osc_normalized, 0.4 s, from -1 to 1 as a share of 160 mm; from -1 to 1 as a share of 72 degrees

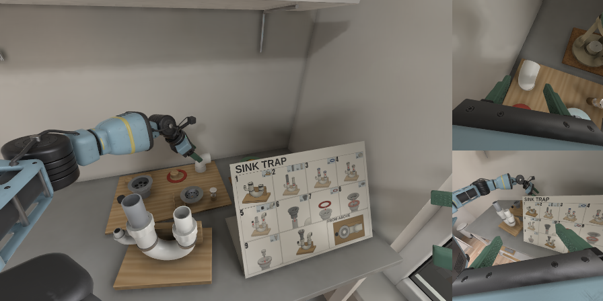R 442 -138 341, 23 89 -40, 96 -27 -4, 110. L 708 448 109, 55 -19 -81, -57 -79 -20, 68. Base. Camera 186 41 547, 75 38 -55, 45 -89 0

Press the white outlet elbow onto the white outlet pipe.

[0.000, 0.000, 0.000, 0.000, 0.000, 0.000, -1.00, 0.146, -0.042, -0.239, -0.001, 0.000, 0.011, -0.24, 0.000, 0.000, 0.000]
